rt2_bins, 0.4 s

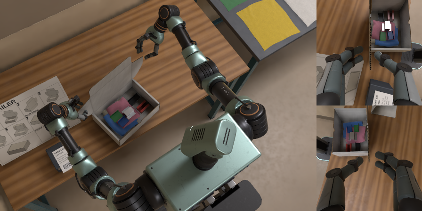R 646 -195 1066, -6 58 -81, 98 18 6, 25, tips 0 -22 146, 12 21 146, -12 21 146. L 578 180 1025, 13 -54 -83, -99 -15 -5, 24, tips 0 20 145, 12 -21 146, -12 -21 146. Base. Camera -25 294 2476, 27 -26 -93, -57 -82 6

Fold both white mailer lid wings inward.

0 128 144 104 127 138 129 203 128 128 128 128 128 128 128 128 128 130 128 129 123 136 134 202 128 128 128 128 128 128 128 128 128 128 128 128
